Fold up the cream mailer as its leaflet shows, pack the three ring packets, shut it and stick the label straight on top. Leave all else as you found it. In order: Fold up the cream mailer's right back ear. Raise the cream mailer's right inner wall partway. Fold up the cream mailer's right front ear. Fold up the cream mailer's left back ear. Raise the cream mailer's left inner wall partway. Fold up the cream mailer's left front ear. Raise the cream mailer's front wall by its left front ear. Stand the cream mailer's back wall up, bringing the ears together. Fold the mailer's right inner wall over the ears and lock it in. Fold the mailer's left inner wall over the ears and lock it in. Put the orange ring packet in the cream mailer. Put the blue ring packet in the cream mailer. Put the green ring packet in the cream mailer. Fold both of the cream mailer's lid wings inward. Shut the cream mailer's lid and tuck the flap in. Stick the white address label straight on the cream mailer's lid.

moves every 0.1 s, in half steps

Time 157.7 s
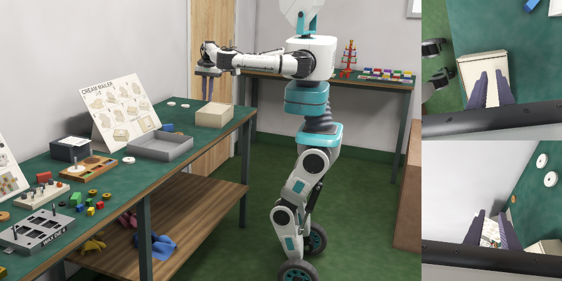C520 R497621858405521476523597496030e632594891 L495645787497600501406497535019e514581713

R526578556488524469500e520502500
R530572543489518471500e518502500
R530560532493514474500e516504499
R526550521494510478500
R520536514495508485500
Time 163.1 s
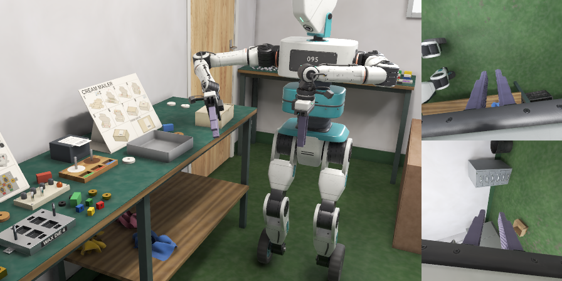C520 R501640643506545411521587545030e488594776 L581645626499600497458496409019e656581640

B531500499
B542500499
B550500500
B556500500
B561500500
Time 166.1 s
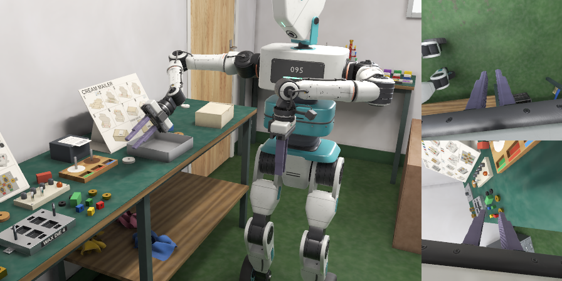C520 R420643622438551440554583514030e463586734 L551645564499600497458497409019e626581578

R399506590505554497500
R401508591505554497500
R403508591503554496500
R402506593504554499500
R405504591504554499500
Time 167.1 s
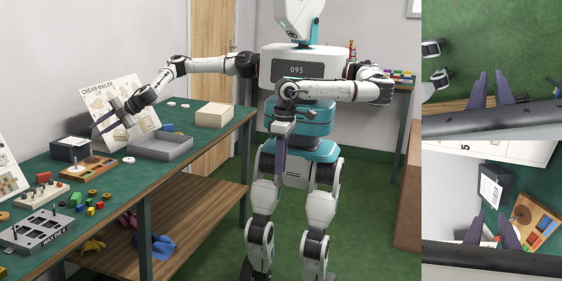C520 R380645660417555501553581475030e461591728 L551645564499600497458497409019e626581578

hold
R498502500500500500496
R489518504501500504500
R480534510504500509500e496508487
R473542513506502511500
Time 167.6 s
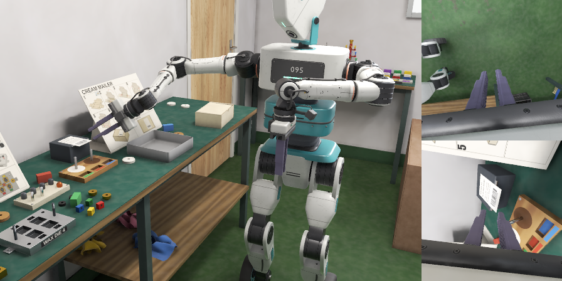C520 R377649661415553502551583476026e461592727 L551645564499600497458497409019e626581578

R473540513504502511500
R475538513503500507500
R473528513501500504500
R473522513
R475520511502500500474
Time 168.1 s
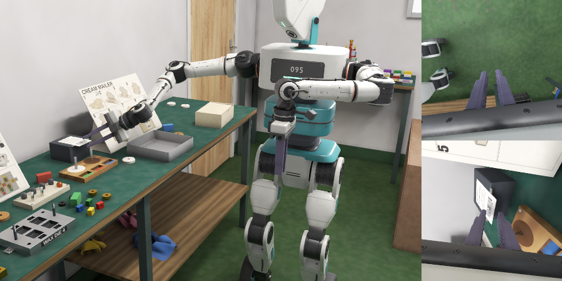C520 R370658665412547504545586478026e460596723 L551645564499600497458497409019e626581578

R484508509
R495498503
R500484500
R500478500
R500484500
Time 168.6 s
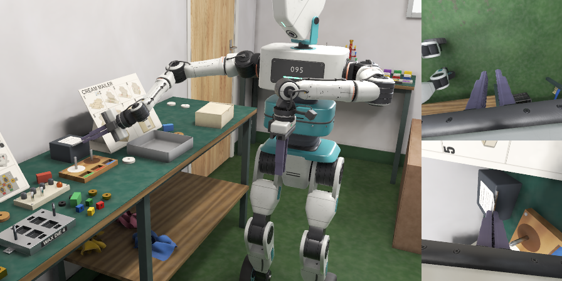C520 R367655666411546505544587479000e460596724 L551645564499600497458497409019e626581578

R505504497498500498500
hold
R502502498
hold
hold
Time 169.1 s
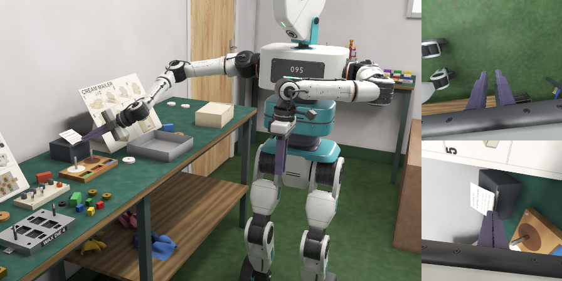C520 R367655666412546505545587478000e460596724 L551645564499600497458497409019e626581578

R498480500502500502500
R498454502503500505500
R500426500504500511500
R513418494506496513500
R550446473504486511500
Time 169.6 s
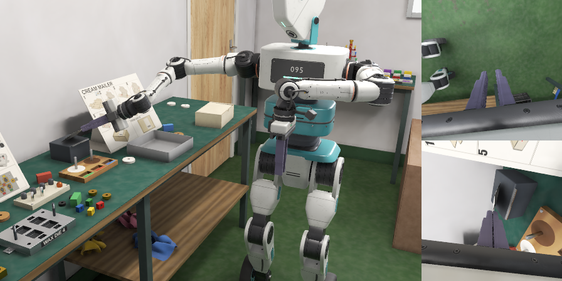C520 R368644666409541505540590481000e461592727 L551645564499600497458497409019e626581578

R588480454501476506500
R606498445500472502500
R609500444500470502500
R609500444500470502500
R609502444500470500500
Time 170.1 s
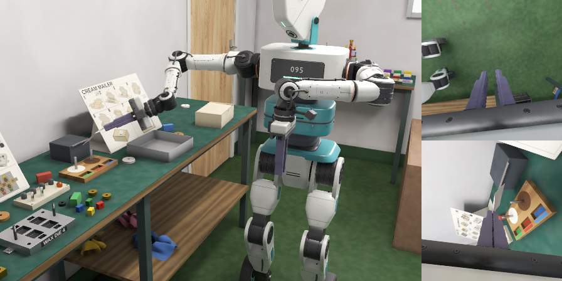C520 R396638651409537480539592492000e463587734 L551645564499600497458497409019e626581578

R609502444500470500500
R611500444500470502500
R611500444500470502500
R611502442500470500500
R608500440500470500500
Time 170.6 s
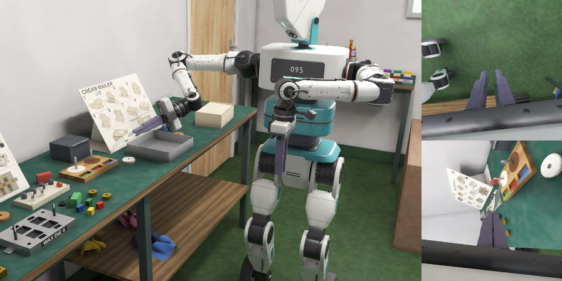C520 R427638636418536455538592503000e462588733 L551645564499600497458497409019e626581578

R606498435500470500500
R603498433498470502500e491530462
R602498428498470502500e491534453
R602496426500470502500
R604500429500470500500
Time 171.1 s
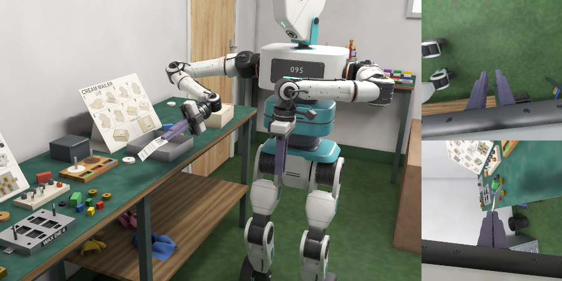C520 R457638617433535434535593513000e460598722 L551645564499600497458497409019e626581578

R605498433500470502500
R608498440500470502500
R609500442498470500500
R611498444498470500500e512538437
R612498447500470502500e513534431
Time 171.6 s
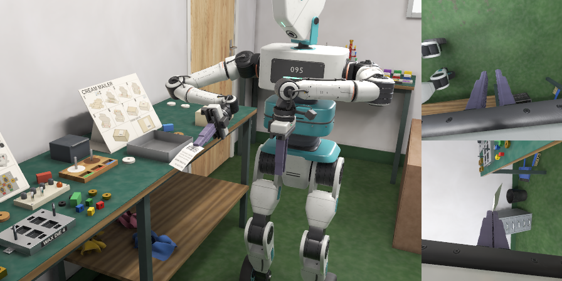C520 R487637599454534418529593522000e462611705 L551645564499600497458497409019e626581578

R614498449500470502500e517532432
R617498456500470502500e523532435
R619498464500470500500e526530438
R622500471500470500500e528528438
R621500473498470500500e533526437
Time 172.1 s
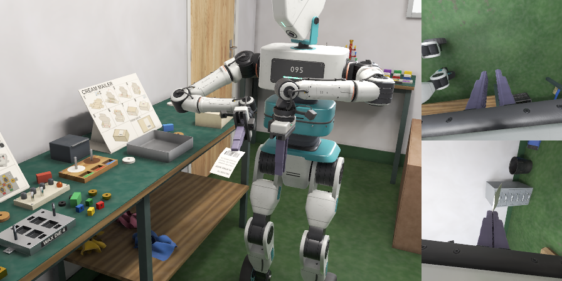C520 R520637588479533408520594529000e469620686 L551645564499600497458497409019e626581578

R621498475498470502500e537524438
R612496477500472502500e536518442
R570498485500484500500e523508464
R523500496e506502489
R502500500500498500500
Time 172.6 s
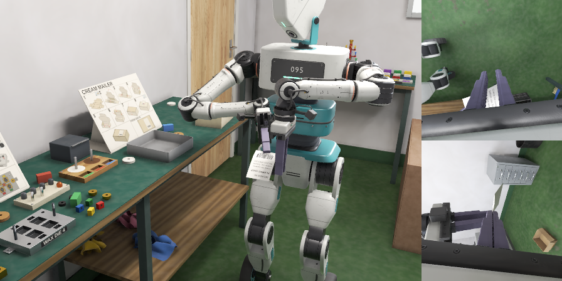C520 R543636583495532405514594531000e476624674 L551645564499600497458497409019e626581578

hold
R498500500 B499500500
B493500500
B483500500
B472500499
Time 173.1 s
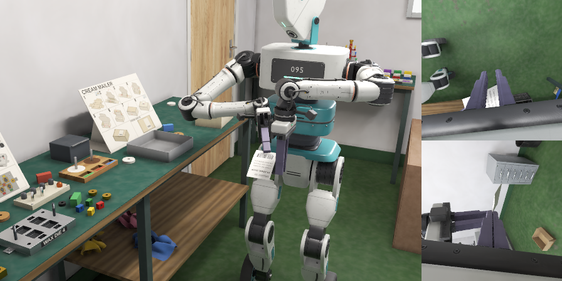C520 R544637586496532405514594531000e477624677 L552645567499600497458497409019e628581581

B461500499
B451500499
B444500499
B440500499
B437500499
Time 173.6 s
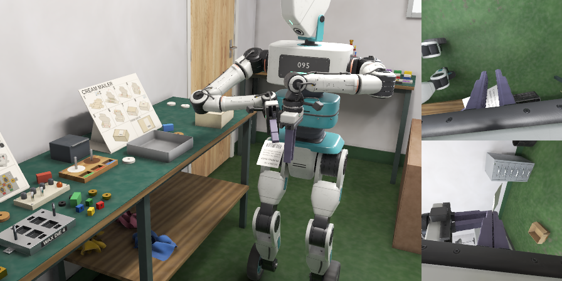C520 R556637611496532405514594531000e489624703 L564645592499600497457497410019e639581606

B437500499
B439500499
B443500499
B449500499
B458500499
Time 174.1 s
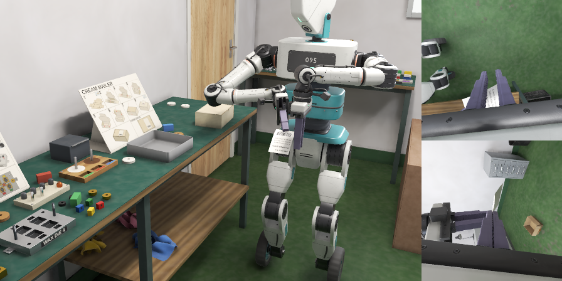C520 R570636642495532405514594531000e504624733 L578645622499600497457497410019e653581635

B468500499
B478500499
B490500500
B498500498
B501500492
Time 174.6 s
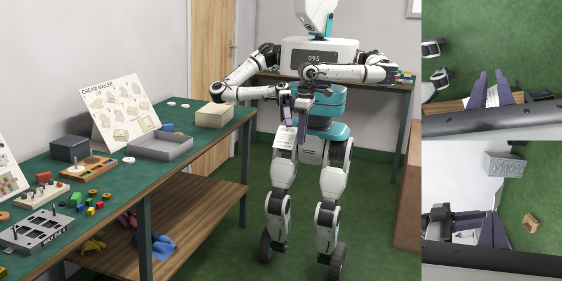C520 R574636651495532405514594531000e508624743 L582645632499600497457496410019e657581644

B501500485
B500500478
L498500502 B500500471
R498500502 B500500465
B500500459
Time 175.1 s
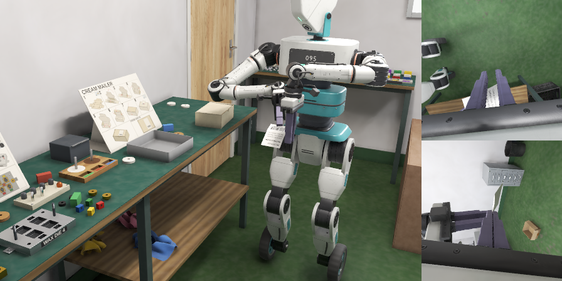C520 R564637656486532406517594530000e507624754 L570645636498600497448497414019e646581642

B500500453
B500500447
B500500442
B500500437
L500500502 B500500433
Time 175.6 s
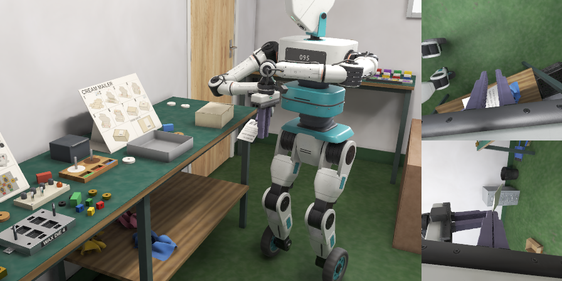C520 R546637670469532411522594526000e509624780 L548645649498600498433497426019e621581640

B500500429
B501500426
B501500423
R498500502 L498500500 B501500421
R500500502500502500500 B500500420
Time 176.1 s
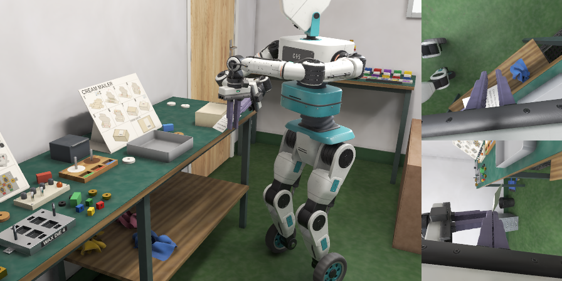C520 R522637700442532425529594518000e520624813 L518645679497600498413497450019e587581647

B500500419
B501500418
B501500418
B500500419
B500500421
